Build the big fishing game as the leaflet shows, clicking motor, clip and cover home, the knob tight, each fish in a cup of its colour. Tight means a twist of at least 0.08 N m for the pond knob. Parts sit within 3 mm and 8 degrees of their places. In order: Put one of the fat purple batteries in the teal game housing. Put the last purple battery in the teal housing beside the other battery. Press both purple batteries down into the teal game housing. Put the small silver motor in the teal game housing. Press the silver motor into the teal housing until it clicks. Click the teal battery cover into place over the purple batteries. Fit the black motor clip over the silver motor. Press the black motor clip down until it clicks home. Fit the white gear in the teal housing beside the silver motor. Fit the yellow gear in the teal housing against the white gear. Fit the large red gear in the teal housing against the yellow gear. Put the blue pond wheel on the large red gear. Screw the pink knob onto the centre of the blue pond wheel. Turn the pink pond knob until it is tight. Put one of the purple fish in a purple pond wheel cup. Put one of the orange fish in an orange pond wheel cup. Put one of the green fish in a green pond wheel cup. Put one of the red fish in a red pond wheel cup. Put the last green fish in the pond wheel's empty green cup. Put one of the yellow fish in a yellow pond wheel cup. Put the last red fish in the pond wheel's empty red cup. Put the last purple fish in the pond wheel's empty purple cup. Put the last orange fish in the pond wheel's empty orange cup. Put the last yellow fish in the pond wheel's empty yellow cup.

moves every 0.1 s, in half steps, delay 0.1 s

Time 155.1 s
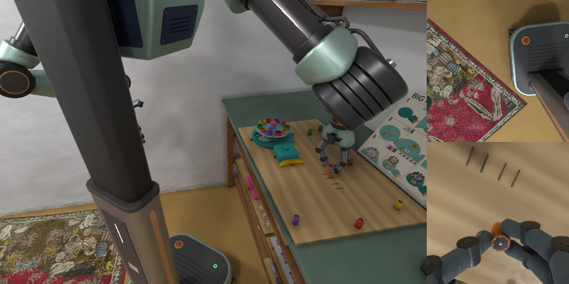C533 R586623401500600500560500420008t500487645i512511646m488513646e550540336 L406627465500600500575500434126t500575645i512426647m488426647e357545407

R435510579
R455514554
R482504520
hold
hold
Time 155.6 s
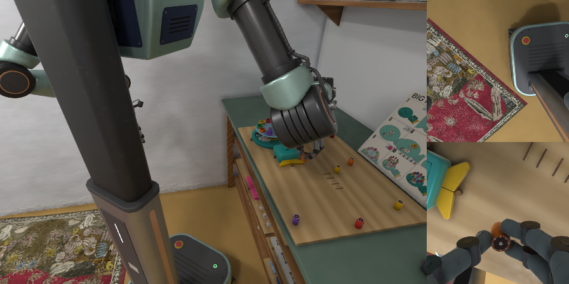C533 R575624415501600500561499421008t500487645i512511646m488513646e539553345 L406628465500600500575500434126t500575645i512426647m488426647e357545407

hold
hold
R500500500
hold
R499500498
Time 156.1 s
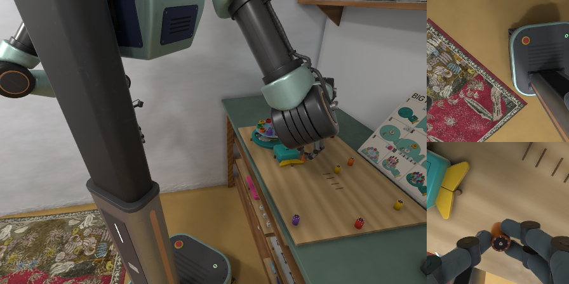C533 R576624414500600500561500421008t500487645i512511646m488513646e540553345 L406628465500600500575500434126t500575645i512426647m488426647e357545407

hold
hold
hold
B501499503
B505496514
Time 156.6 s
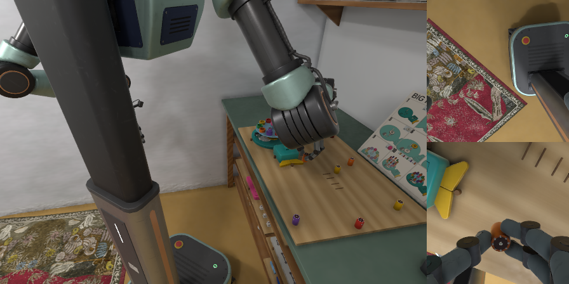C533 R576624414500600500561500421008t500487645i512511646m488513646e540553345 L406628465500600500575500434126t500575645i512426647m488426647e357545407

B511492529
B517487544
B522484556
B526482565
B529480573
